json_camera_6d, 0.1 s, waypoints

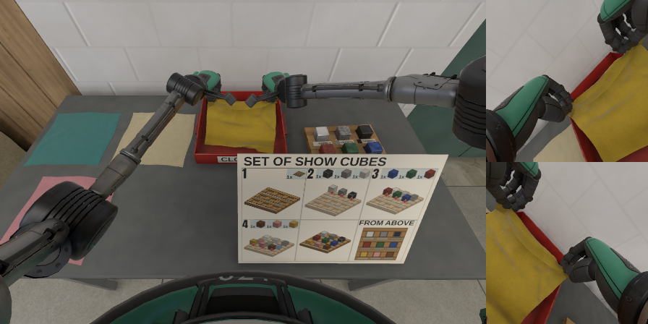R 85 -203 731, 2 27 96, -26 -93 26, 0, tips 15 49 121, 22 54 125, 4 54 125, -12 50 122, -28 52 109. L -92 -206 728, 0 27 96, -25 93 -26, 0, tips 15 -45 122, 21 -56 125, 5 -54 124, -12 -51 122, -27 -53 109. Base. Head 0 54. Camera 623, 0 -58 -82
{"right": {"position": [0.085, -0.203, 0.731], "rotation": [-0.967, 0.252, -0.048, -0.256, -0.931, 0.262], "gripper": 0.000, "thumb": [0.015, 0.049, 0.121], "index": [0.022, 0.054, 0.125], "middle": [0.004, 0.054, 0.125], "ring": [-0.012, 0.050, 0.122], "little": [-0.028, 0.052, 0.109]}, "left": {"position": [-0.092, -0.206, 0.728], "rotation": [0.968, 0.243, -0.064, -0.251, 0.932, -0.263], "gripper": 0.000, "thumb": [0.015, -0.045, 0.122], "index": [0.021, -0.056, 0.125], "middle": [0.005, -0.054, 0.124], "ring": [-0.012, -0.051, 0.122], "little": [-0.027, -0.053, 0.109]}, "base": [0.000, 0.000, 0.000], "head": [-0.001, 0.942]}

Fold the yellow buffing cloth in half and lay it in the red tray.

{"right": {"position": [0.082, -0.223, 0.774], "rotation": [-0.966, 0.256, -0.029, -0.257, -0.947, 0.192], "gripper": 0.000, "thumb": [0.018, 0.065, 0.112], "index": [0.020, 0.041, 0.119], "middle": [0.004, 0.048, 0.122], "ring": [-0.012, 0.050, 0.122], "little": [-0.028, 0.053, 0.109]}, "left": {"position": [-0.094, -0.224, 0.772], "rotation": [0.968, 0.248, -0.048, -0.252, 0.947, -0.201], "gripper": 0.000, "thumb": [0.018, -0.063, 0.112], "index": [0.020, -0.042, 0.119], "middle": [0.005, -0.048, 0.122], "ring": [-0.012, -0.051, 0.122], "little": [-0.028, -0.053, 0.109]}, "base": [0.000, 0.000, 0.000], "head": [-0.004, 0.940]}
